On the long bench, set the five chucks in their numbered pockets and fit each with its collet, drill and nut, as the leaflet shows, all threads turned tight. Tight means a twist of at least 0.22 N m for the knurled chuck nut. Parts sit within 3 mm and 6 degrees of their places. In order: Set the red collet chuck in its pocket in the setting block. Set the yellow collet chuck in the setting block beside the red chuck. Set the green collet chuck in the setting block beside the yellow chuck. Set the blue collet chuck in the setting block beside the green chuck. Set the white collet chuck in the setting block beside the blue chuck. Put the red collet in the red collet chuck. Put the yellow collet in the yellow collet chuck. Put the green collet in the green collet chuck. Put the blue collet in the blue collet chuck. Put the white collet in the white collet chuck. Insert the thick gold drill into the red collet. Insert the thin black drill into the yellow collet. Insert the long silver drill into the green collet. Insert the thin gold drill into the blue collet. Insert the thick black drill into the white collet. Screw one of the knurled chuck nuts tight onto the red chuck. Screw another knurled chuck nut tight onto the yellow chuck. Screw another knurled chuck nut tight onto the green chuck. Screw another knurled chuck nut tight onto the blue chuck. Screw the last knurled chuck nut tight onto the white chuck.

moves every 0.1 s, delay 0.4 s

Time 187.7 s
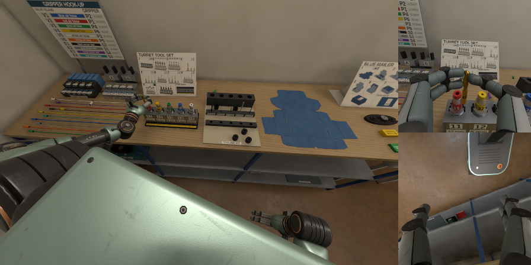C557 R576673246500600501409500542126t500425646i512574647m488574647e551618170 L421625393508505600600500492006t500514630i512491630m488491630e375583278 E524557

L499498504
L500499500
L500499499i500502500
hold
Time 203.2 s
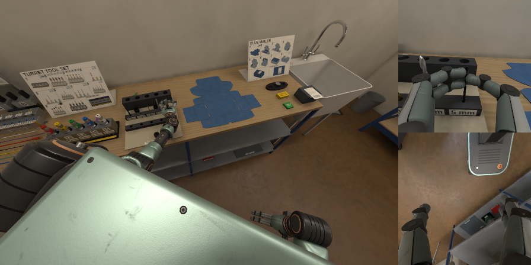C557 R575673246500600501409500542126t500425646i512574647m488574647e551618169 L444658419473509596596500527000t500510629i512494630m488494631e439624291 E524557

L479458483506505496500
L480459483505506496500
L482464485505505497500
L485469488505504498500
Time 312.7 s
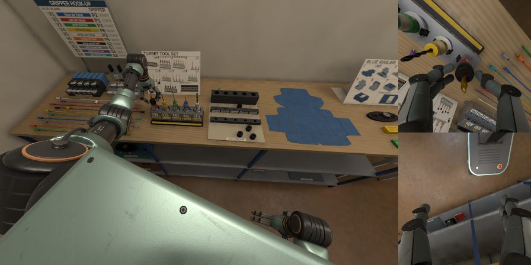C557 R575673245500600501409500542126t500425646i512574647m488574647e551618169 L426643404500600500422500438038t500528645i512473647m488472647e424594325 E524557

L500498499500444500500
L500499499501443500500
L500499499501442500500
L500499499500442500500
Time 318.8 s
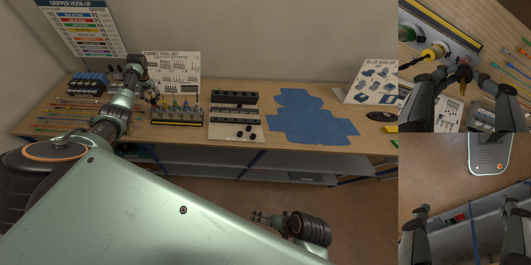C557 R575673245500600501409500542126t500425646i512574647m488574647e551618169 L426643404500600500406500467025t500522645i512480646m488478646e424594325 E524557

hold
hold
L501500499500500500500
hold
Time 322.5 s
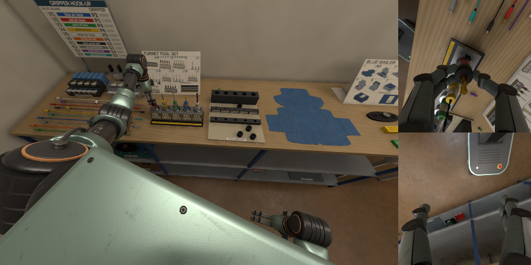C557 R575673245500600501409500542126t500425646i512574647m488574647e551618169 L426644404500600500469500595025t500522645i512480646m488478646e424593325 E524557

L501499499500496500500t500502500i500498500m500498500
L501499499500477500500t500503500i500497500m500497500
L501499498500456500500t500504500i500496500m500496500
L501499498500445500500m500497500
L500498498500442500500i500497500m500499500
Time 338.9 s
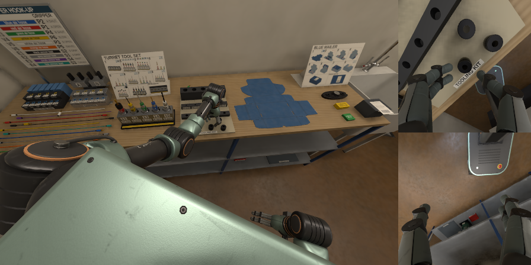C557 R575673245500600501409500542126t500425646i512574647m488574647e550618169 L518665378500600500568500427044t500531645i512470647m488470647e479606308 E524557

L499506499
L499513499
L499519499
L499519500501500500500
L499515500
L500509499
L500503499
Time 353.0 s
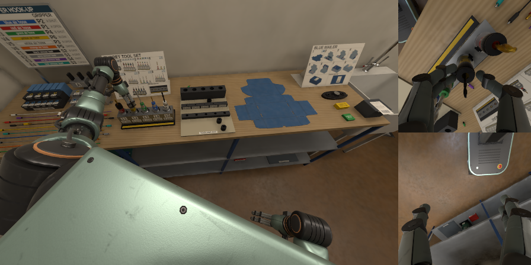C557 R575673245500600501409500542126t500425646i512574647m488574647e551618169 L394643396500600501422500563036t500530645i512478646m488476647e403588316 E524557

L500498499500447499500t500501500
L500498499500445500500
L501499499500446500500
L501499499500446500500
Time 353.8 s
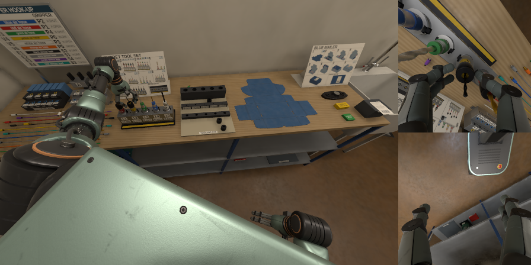C557 R575673245500600501409500542126t500425646i512574647m488574647e551618169 L394643396500600501437500423039t500529645i512473647m488473647e404588317 E524557

L501499499500445500500
L500499499500446500500
L500498499500446500500
L500498499500446500500
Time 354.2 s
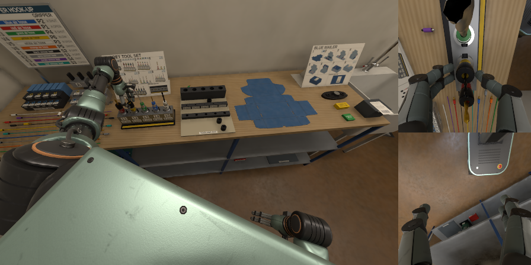C557 R576673245500600501409500542126t500425646i512574647m488574647e551618169 L394643397500600500511500401039t500529645i512473647m488473647e404588317 E524557

L500499499500446500500
L500499499500445500500
L501498499501446500500
L501498498501445500500
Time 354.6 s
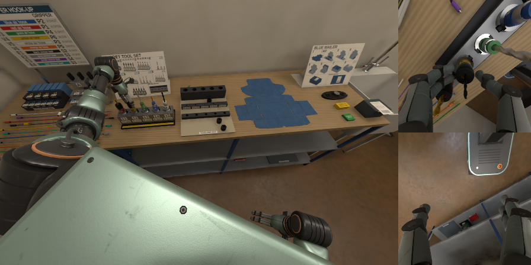C557 R575673245500600501409500542126t500425646i512574647m488574647e551618169 L394643397500600500578500437039t500529645i512473647m488473647e404588317 E524557

L500498498500446499500
L499499498500445499500
L500499498500445500500
L500499498500449500500
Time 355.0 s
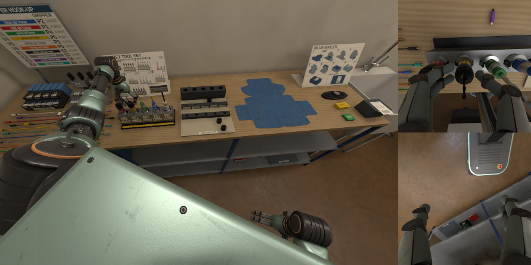C557 R575673245500600501409500542126t500425646i512574647m488574647e551618169 L394643397500600501599500511039t500529645i512473647m488473647e404588318 E524557

L501498498500467500500
hold
L501498498500498500500
hold
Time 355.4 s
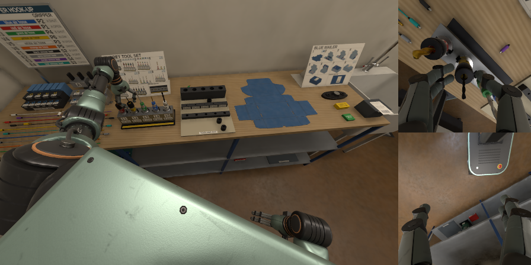C557 R575673245500600501409500542126t500425646i512574647m488574647e551618169 L394643397500600501562499578039t500529645i512473647m488473647e404588317 E524557

L500499499t500497500i500504500m500504500
Lt500496500i500505500m500505500
Lt500496500i500505500m500505500
Lt500496500i500505500m500505500
Lt500496500i500505500m500501500
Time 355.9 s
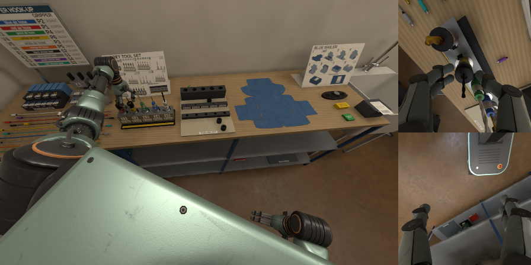C557 R575673245500600501409500542126t500425646i512574647m488574647e551618169 L394643397500600501546499589039t500529645i512473647m488473647e403588317 E524557

Lt500501500i500501500
Lt500491497i500507497m500508497
Lt500482493i500513495m500516495
L501498499500503500500
L501498499500522500500t500483494i500513496
L501498499500542500500
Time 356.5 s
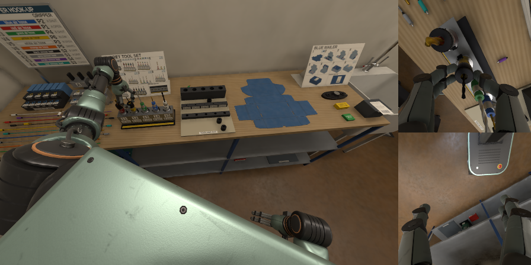C557 R575673245500600501409500542126t500425646i512574647m488574647e551618169 L394643397500600501546499589030t500525645i512479647m488477647e404588317 E524557

L501498499501552500500
L501498499501553500500t500482493m500515495
L501498499501555501500
L501498499500555501500i500514495m500516495
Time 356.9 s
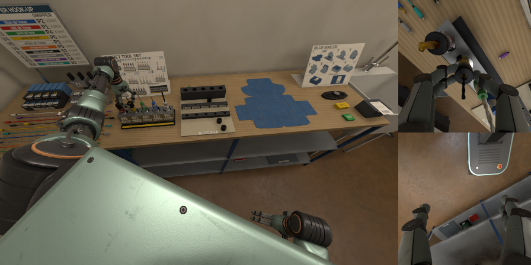C557 R576673245500600501409500542126t500425646i512574647m488574647e551618169 L394643397500600500564500577026t500523645i512480646m488479646e404588317 E524557

L501498499500555500500t500481493i500515495
L501498499500554500500t500479492i500516494m500518494
L500498499501555500500t500477490i500517493m500519493
L500498499501555500500t500476490i500518493m500520493
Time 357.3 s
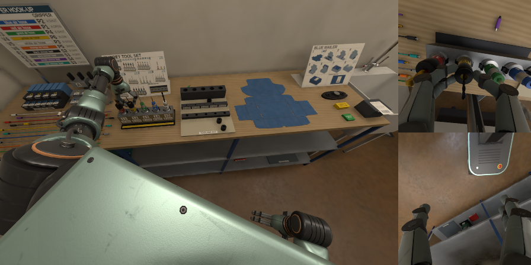C557 R576673245500600501409500542126t500425646i512574647m488574647e551618169 L394643397500600501599500510026t500523645i512480646m488479646e404588317 E524557

L500498498500555500500
L501498498500555501500m500519493
L501498499501554501500
L500498499501555500500
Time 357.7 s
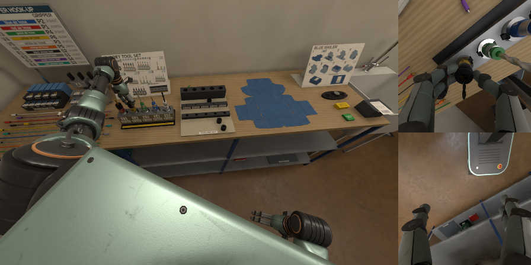C557 R575673245500600501409500542126t500425646i512574647m488574647e551618169 L394643397500600501578500437026t500523645i512481646m488479646e404588318 E524557

L500498499500554500500
L501498499500554500500
L501498499501555500500
L500498499501555500500
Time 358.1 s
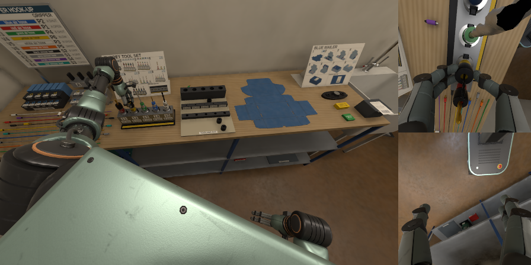C557 R576673246500600501409500542126t500425646i512574647m488574647e551618169 L394643396500600500510500400025t500523645i512481646m488479646e404588317 E524557

L500498499501555500500
L501498499501555500500
L501498499501555501500
L501498499500554501500
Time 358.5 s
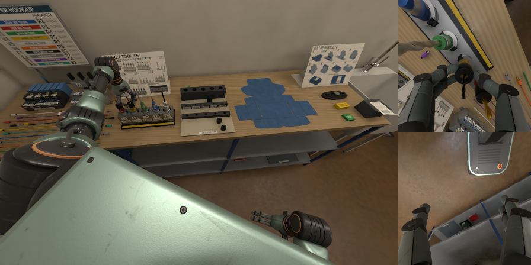C557 R576673246500600501409500542126t500425646i512574647m488574647e551618169 L394643396500600500437500423025t500523645i512481646m488479646e404588317 E524557

L501498499500555500500
L501498499500555500500
L500498499501555500500
L500498499501554500500
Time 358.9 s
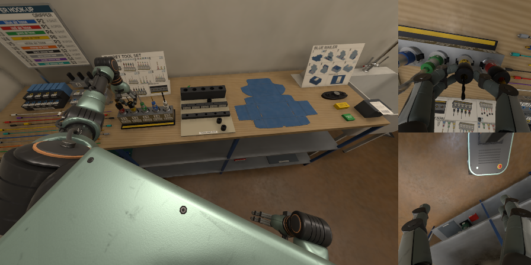C557 R576673246500600501409500542126t500425646i512574647m488574647e551618169 L394643396500600501400500491025t500523645i512481646m488479646e403588317 E524557

L500498499500555500500
L501498499500552501500
L501498499501533501500
L501498499501513500500
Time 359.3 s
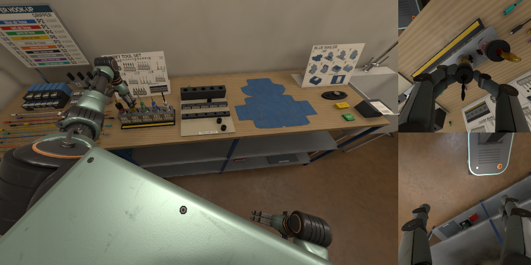C557 R576673246500600501409500542126t500425646i512574647m488574647e551618169 L394643396500600501423500564025t500522645i512481646m488479646e404588317 E524557

hold
hold
hold
Lt500484494i500512496m500513496
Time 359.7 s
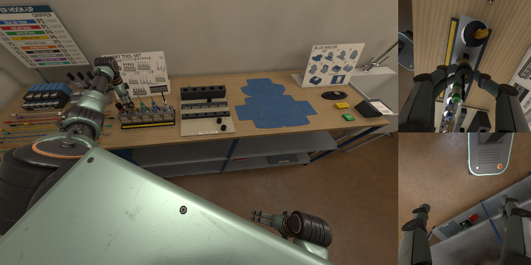C557 R576673245500600501409500542126t500425646i512574647m488574647e551618169 L394643396500600501471499596025t500522645i512480646m488479646e404588317 E524557

Lt500496499i500503499m500503499
Lt500501500i500499500m500499500
L501498498500496500500t500502500i500498500m500498500
L501498498500478500500t500503500i500497500m500497500
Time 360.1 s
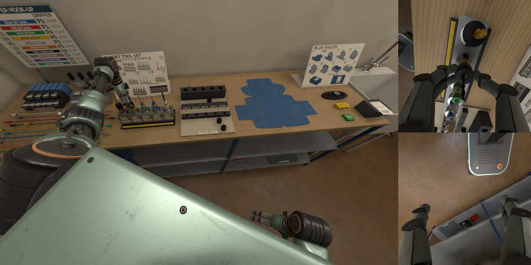C557 R576673246500600501409500542126t500425646i512574647m488574647e551618169 L394643397501600501472500596025t500522645i512480646m488479646e404588317 E524557

L501498498500458500500t500503500
L501498498500448500500i500498500
L501498498500446500500t500500499
L500499498500446500500t500501500i500497500m500498500
L500499498500445500500
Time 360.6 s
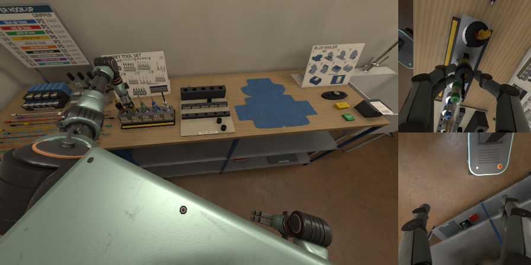C557 R576673246500600501409500542126t500425646i512574647m488574647e551618169 L394643396501600501460500592032t500525645i512477646m488476647e404588317 E524557

L501499498500446499500
L502498499500446499500
L501498499500445500500
L501498499500446500500
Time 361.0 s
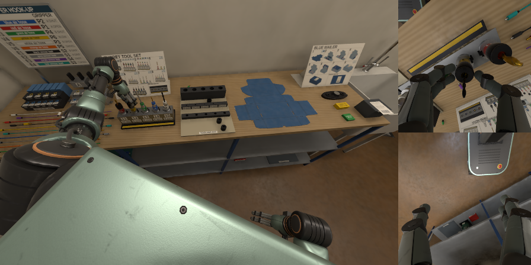C557 R575673245500600501409500542126t500425646i512574647m488574647e551618169 L394643396500600501408500538035t500527644i512475646m488474647e403588317 E524557

L501498498500445500500
L501498499500445499500
L501499499500445499500
L501499499500446500500
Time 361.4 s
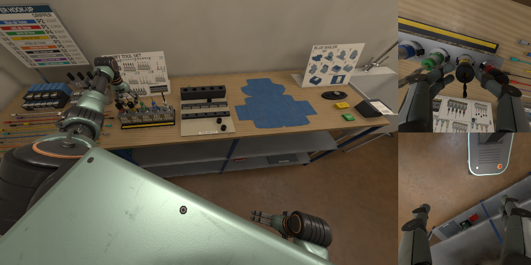C557 R575673245500600501409500542126t500425646i512574647m488574647e551618169 L394643396500600501408500462038t500528645i512473646m488473647e403588317 E524557

L501499499500447500500
L500498499500445500500
L500498499500445500500
L500498499500446500500
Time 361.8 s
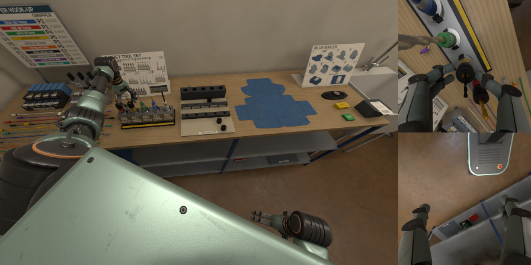C557 R575673245500600501409500542126t500425646i512574647m488574647e551618169 L394643397500600501463501407038t500528645i512473646m488473647e404588317 E524557

L500499499500446500500
L500499499500446500500
L501498499501444500500
L501498499501445500500
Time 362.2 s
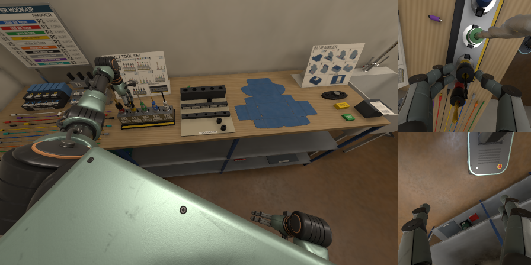C557 R575673245500600501409500542126t500425646i512574647m488574647e551618169 L394643397500600500539500408038t500528645i512473646m488473647e404588317 E524557

L500498498500446499500
L500498498500445499500
L500498498500445500500
L500499498500446500500
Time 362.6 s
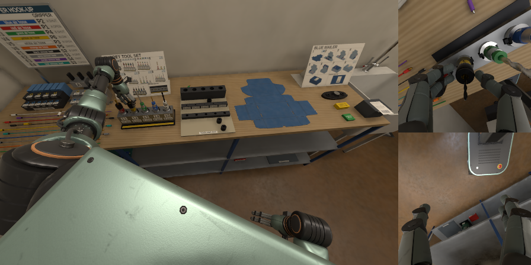C557 R575673245500600501409500542126t500425646i512574647m488574647e551618169 L394643397500600500593500463038t500528645i512473646m488473647e404588318 E524557

L500499498500445500500
L500498498500449500500
L500498498500468500500
L500498498500487500500
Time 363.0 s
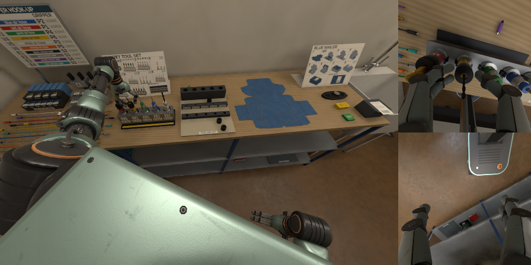C557 R575673245500600501409500542126t500425646i512574647m488574647e551618169 L394643397500600501592499539038t500528645i512473646m488473647e404588317 E524557

hold
L501499499
hold
Lt500497501i500504501m500505500
